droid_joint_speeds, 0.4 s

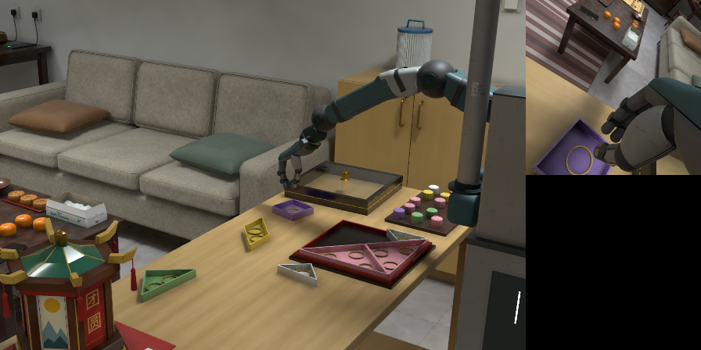R joints -88 63 59 26 10, 63 738 91, -10 -8 -99, 17 98 -10, 13, tips 15 33 125, 21 61 125, 4 61 126. Torso joints 618. Base. Camera -1696 -301 834, 79 51 -33, 55 -84 1

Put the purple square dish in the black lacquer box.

[0.03, 0.35, -0.51, 0.14, 0.16, 0.86, 0.000, 0.000, 0.000, 0.000, 0.000, 0.000, 0.000, 0.000, 0.000, 0.000, 0.000, 0.000, 0.000]
